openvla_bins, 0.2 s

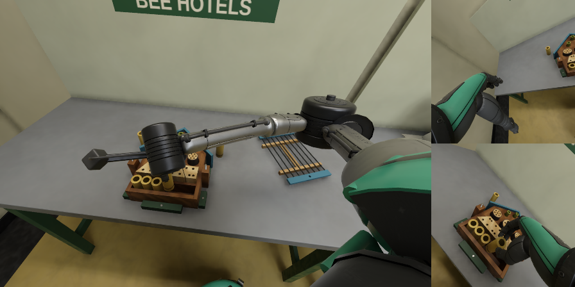R -132 75 454, -9 71 70, -24 -70 68, 23, tips 15 29 124, 24 67 125, 6 67 125, -10 43 56, -22 42 50. L -470 9 124, -5 72 70, 32 67 -67, 96, tips 15 12 123, 21 -106 124, 4 -106 125, -13 -107 122, -28 -104 102. Base. Head -28 39. Camera 511, 4 -72 -69

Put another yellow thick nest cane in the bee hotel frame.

128 136 135 128 128 128 22 128 128 128 128 128 128 128 128 128 128 128 128 128 128 128 128 128 128 128 128 128 255 128 128 128 128 128 128 128 128 128 128 128 128 128 128 128 128 128 128 128 128
